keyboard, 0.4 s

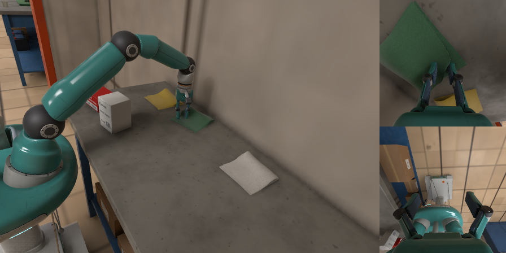R -333 338 42, 0 100 0, -82 0 -58, 96. L 29 552 953, 2 100 0, -99 2 -16, 25. Camera 1453, 6 54 84, 99 -11 0

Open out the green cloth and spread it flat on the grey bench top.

L> d9 w1 l2 x16
